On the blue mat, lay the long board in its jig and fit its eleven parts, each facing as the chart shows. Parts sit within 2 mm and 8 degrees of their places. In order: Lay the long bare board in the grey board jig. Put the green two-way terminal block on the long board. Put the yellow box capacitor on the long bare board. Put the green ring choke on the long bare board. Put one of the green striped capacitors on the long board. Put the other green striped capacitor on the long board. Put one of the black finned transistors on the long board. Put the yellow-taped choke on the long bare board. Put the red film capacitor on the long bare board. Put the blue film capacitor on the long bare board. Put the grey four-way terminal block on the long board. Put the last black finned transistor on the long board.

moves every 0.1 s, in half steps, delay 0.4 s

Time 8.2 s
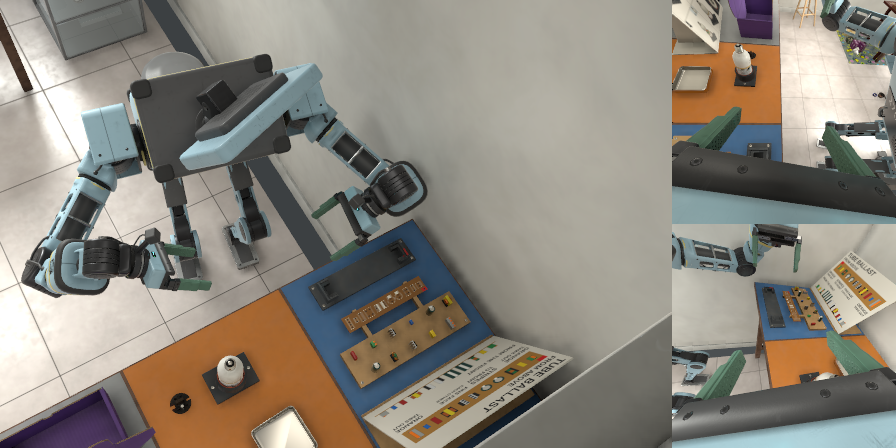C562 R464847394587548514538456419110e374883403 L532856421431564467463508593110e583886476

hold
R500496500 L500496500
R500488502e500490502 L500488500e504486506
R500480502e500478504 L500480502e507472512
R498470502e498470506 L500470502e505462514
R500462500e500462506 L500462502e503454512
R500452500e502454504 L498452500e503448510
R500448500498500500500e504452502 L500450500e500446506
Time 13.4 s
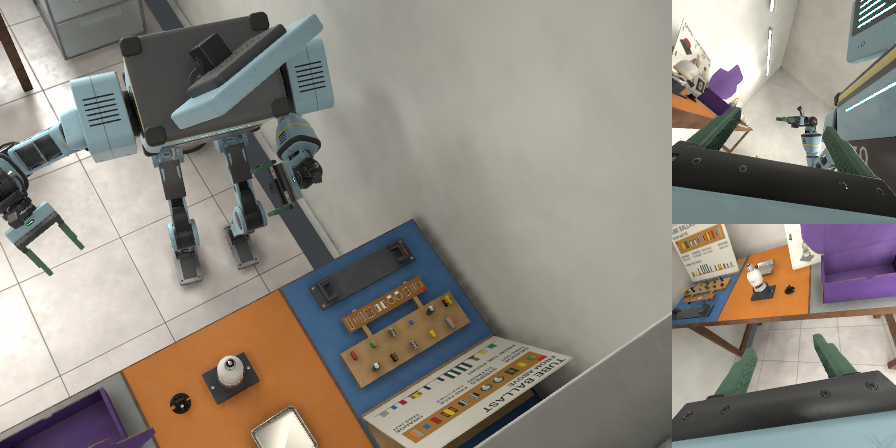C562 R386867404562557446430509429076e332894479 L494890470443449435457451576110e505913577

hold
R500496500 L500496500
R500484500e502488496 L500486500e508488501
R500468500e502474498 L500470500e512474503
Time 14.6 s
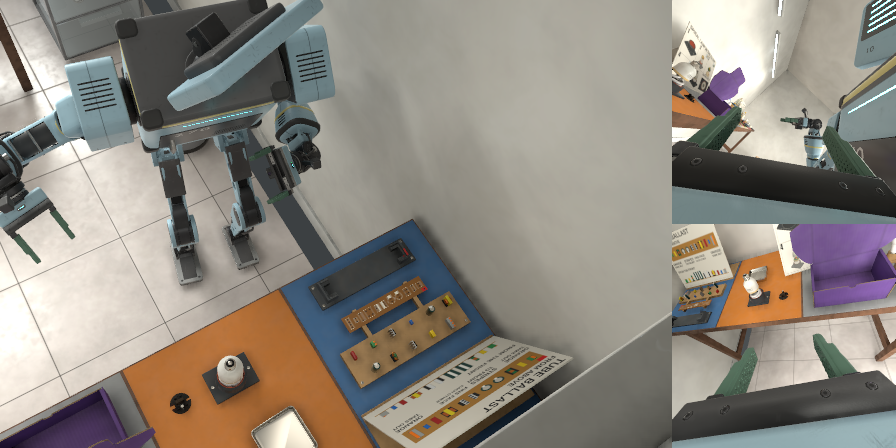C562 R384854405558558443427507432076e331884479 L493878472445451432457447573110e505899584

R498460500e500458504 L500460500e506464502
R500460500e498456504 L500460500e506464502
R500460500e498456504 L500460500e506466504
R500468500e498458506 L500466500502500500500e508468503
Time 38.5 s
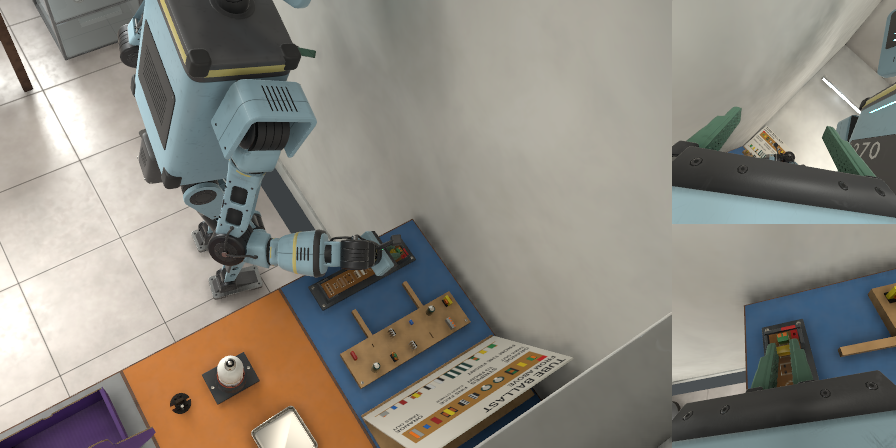C562 R586907438562570537553499415016e477883430 L515859563570451448429446455110e402879575

hold
hold
R500504500
R500506500
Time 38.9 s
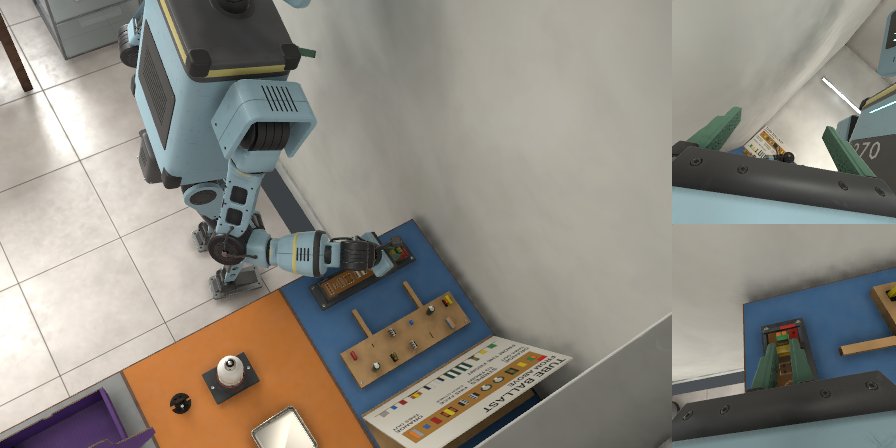C562 R586908438562570537553499415016e477883430 L515859563570451448429446456110e402879575

R500506500
R500502500500500500510
hold
hold
hold
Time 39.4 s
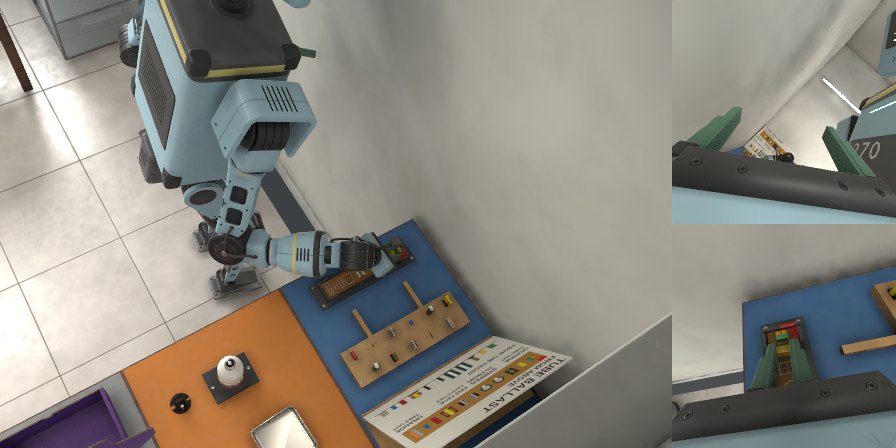C562 R586909438562570537553499415016e477883430 L515859563570451448429446455110e402879575

R500498500
R500482500
R500466492500500500510
R499466460
R501474428
R500488408e510480461
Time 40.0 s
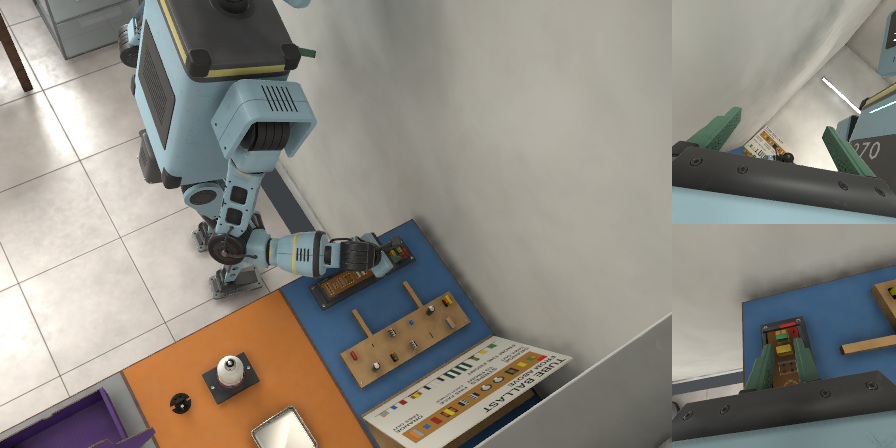C562 R586909438562570537553499415026e477883430 L515859563570451448429446456110e402879575

R500498400e512482463
R499504396e514480461
R499504396e518478461
R501502396e522476463
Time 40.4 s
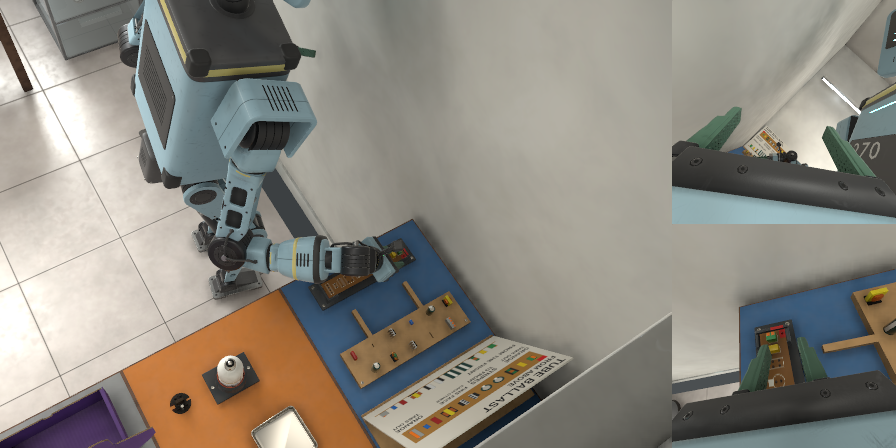C562 R586903430562570537552499415036e478881424 L515859563570451448429446456110e402879575

R499504396e526474462
R499504396e528474462
R499504396e534470462
R500504400e538468462
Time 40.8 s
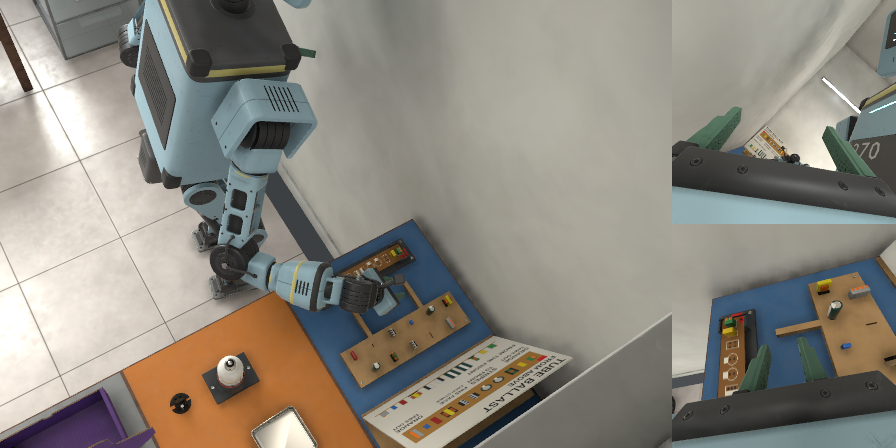C562 R586903408561570537553499415036e481876416 L515859563570451448429446455110e402879575

R502502406e540466463
R499510428e534474474
R499510454
R501508478
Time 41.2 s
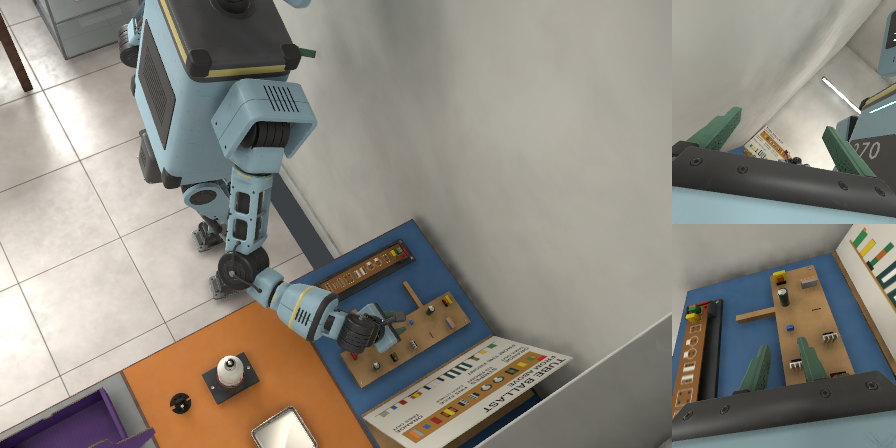C562 R585904385561570537553499415036e488870407 L515859563570451448429445456110e402879575

hold
hold
hold
R498512500
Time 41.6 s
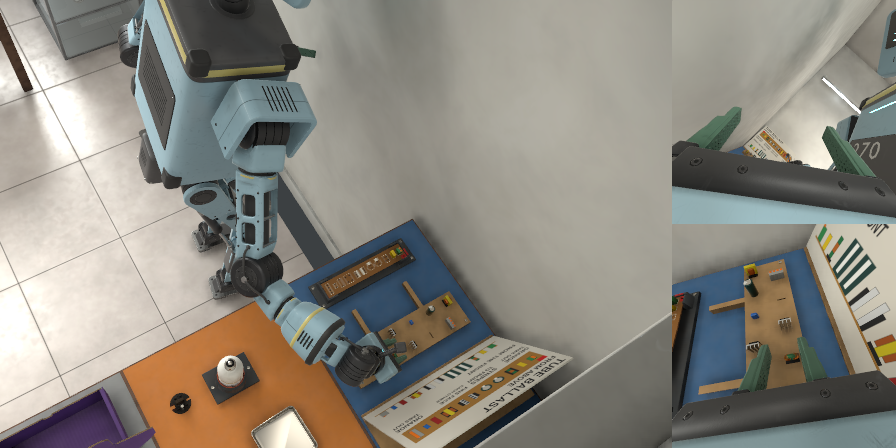C562 R585905369561569538553499415036e495864401 L515859563570451448429446455110e402879575

R498522500
R500526500
R500524500
R500518500
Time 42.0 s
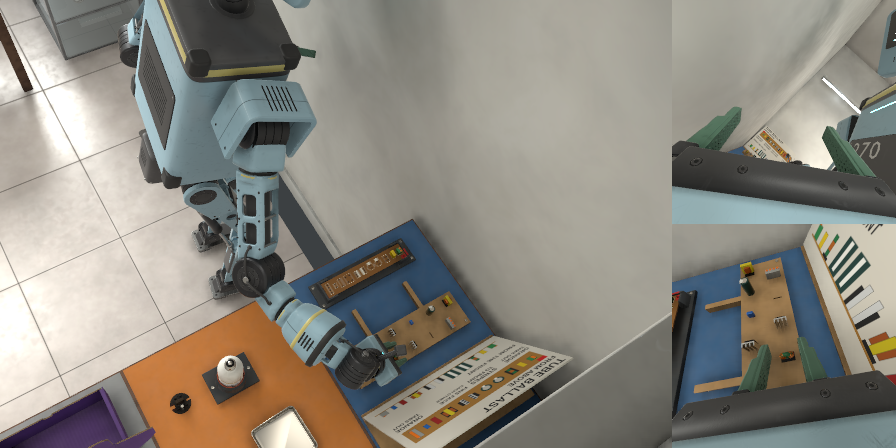C562 R585906368561570537553499415036e496864401 L515859563570451448429446456110e402879575

R500512500
hold
R500502500
R500500500500500500494
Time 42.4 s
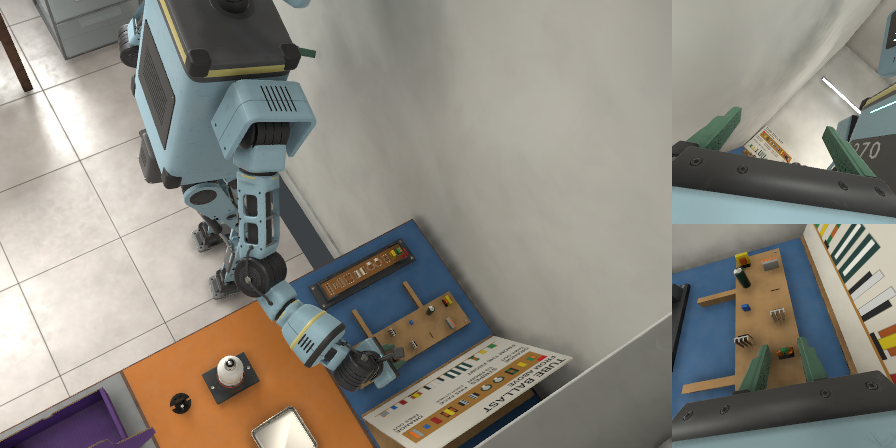C562 R585911368561570537553499415036e497865402 L515859563570451448429446455110e402879575

hold
R500502500
hold
hold
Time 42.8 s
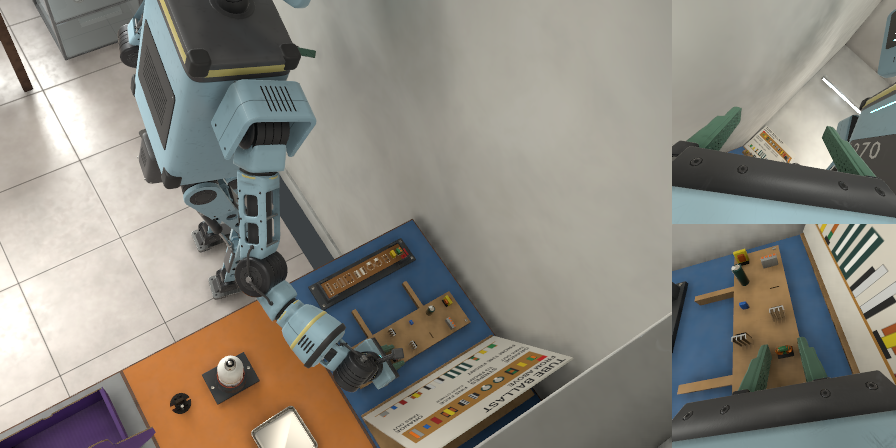C562 R585912368561570537553499415036e497865402 L515859563570451448429446455110e402879575

R500498500500500500469
hold
R500500500
hold
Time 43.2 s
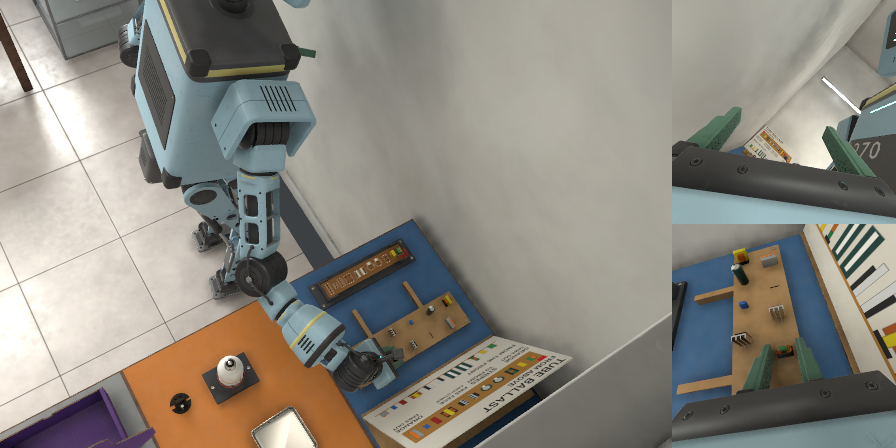C562 R585912368561570537553499415030e497865402 L515859563570451448429446455110e402879575

R500498500
R500482502
R500464508
R498454534
R494458563e457522521
R493474587e454532533
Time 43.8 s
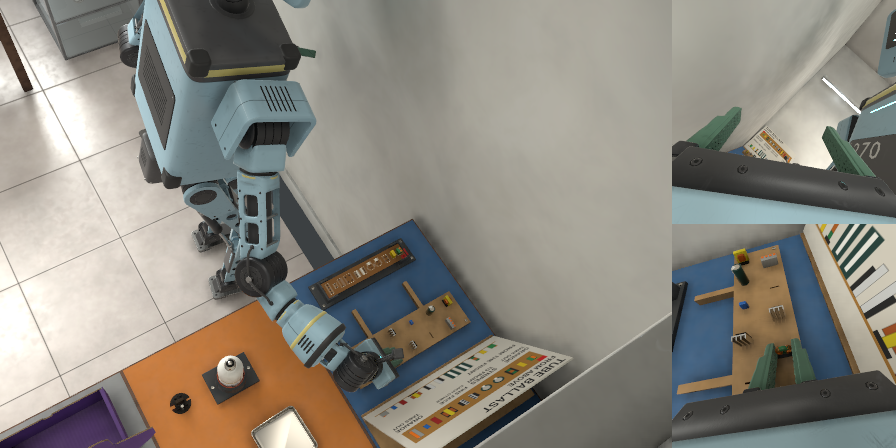C562 R585912368561570537553499415020e497865402 L515859563570451448429446455110e402879575

R494492601e456534539
R495502607e459532543
R495502607e463530542
R495502605e466526540
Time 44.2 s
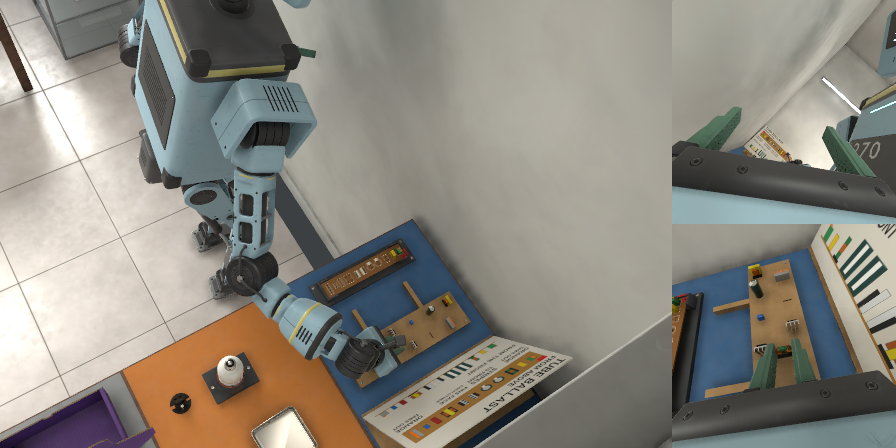C562 R585903375561570537552499415020e491867403 L515859563570451448429446455110e402879575

R493502605e471524542
R495500605e475522542
R495502605e479522543
R494502601e483522543
